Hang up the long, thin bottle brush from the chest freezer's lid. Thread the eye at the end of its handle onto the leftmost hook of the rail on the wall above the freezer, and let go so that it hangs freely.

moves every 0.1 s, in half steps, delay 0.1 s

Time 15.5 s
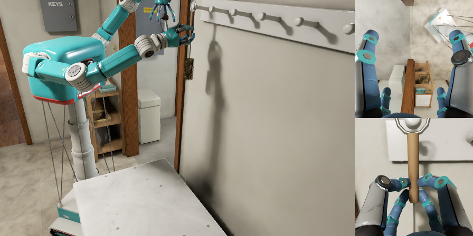C527 R518541523585475546549570447017t500485621i515500621m500516621r484500621e407586491 L481541634499600500470500405126t500573623i573500623m500427623r427500623e428523669

R527508519t501520487i468499471m505480488r518498490
R520512513t501520487i468499471m505480489r518498490
R514510508t501520487i468499471m505480489r518498490
R506506505t501520487i468499471m505480489r518498490
R501502503t501520487i468499471m505480489r518498490
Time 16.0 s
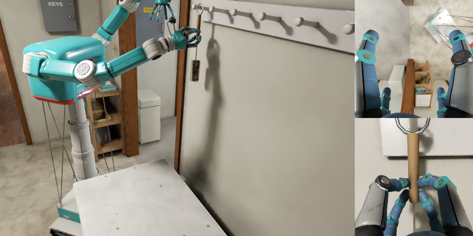C527 R525545526585475546549570447017t500485621i515500621m500516621r484500621e412586501 L481541634499600500470500405126t500573623i573500623m500427623r427500623e428523669

Rt501520487i468499471m505480489r518498491
Rt501520487i468499471m505480489r518498491
Rt501520487i468499471m505480489r518498491
Rt501512493i478499485m503488494r511499495
Rt500502499i496500498m501498499r502500499
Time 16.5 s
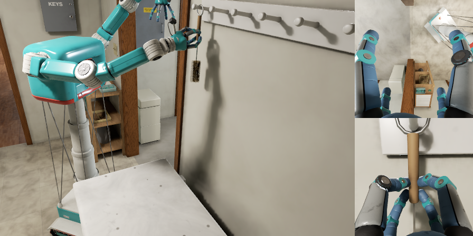C527 R525545526585475546549570447018t500485621i515500621m500516621r484500622e412586501 L481541634499600500470500405126t500573623i573500623m500427623r427500623e428523669

Rt500499500i501500500m500501500r499500500
Rt500498500i502500500m500502500r498500500
Rt500497500i503500500m500503500r497500500
Rt500494500i507500500m500506500r494500500
Rt500490501i511500500m500509500r491500500
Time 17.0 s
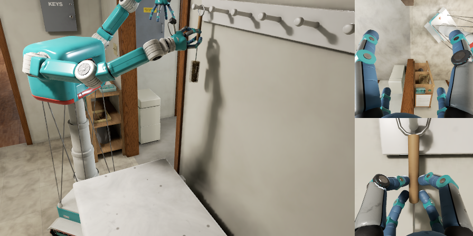C527 R525545526585475546549570447027t500480621i520500622m500521622r479500622e412586501 L481541634499600500470500405126t500573623i573500623m500427623r427500623e428523669

Ri508500501m500507501r492500501
Rt500495501i505500501m500505501r495500501
Rt500498501
R490498498t500492501i508500501m500508501r492500501
R475502491t500491500i509500500m500509500r491500500
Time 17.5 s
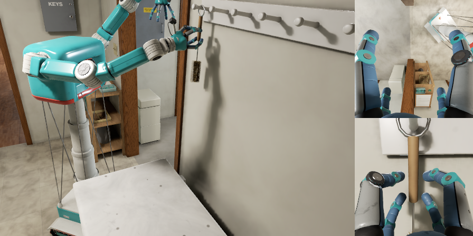C527 R524545526585475546549570447046t500470623i529500623m500529623r471500623e412587501 L481541634499600500470500405126t500573623i573500623m500427623r427500623e428523669

R456508480t500493500
R433512474i504500500m500504500
R417514474
R409512479
R408510485
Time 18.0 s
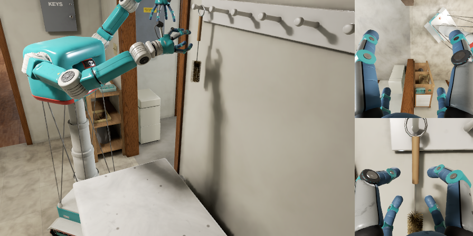C527 R507549520586475545549569447060t500463623i536500623m500536623r463500623e397590478 L481541634499600500470500405126t500573623i573500623m500427623r427500623e428523669

R420508493
R440504497
R470500500
R490498502
hold
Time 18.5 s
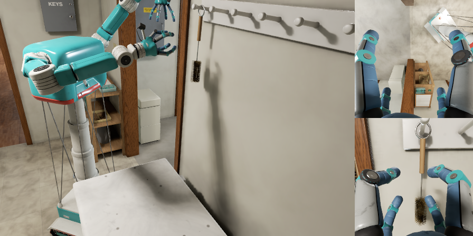C527 R495550518585475545549569447060t500463623i536500623m500537623r463500623e384582467 L481541634499600500470500405126t500573623i573500623m500427623r427500623e428523669

hold
hold
hold
R495496502
hold
